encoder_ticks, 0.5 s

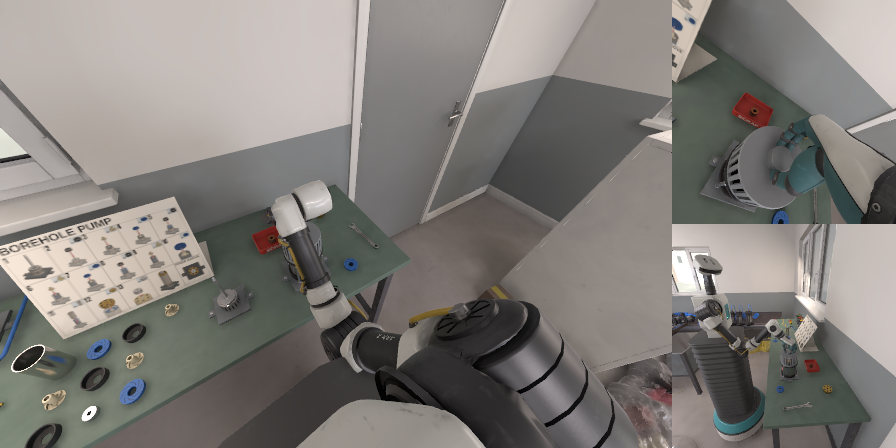R joints 23 -4 111 -9 -97 5, 508 -229 208, 0 0 -100, 99 -15 0, 31, tips 15 23 124, 24 69 125, 6 69 125, -10 43 56, -22 41 51. Torso joints 412. Base. Head -35 45. Camera 62 -50 716, 57 -40 -71, -57 -82 0
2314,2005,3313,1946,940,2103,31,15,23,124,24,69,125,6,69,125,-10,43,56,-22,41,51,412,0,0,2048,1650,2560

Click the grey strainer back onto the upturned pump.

2290,2011,3298,1955,978,2111,16,17,45,118,22,58,122,6,58,121,-10,43,56,-21,41,51,411,0,0,2048,1649,2560
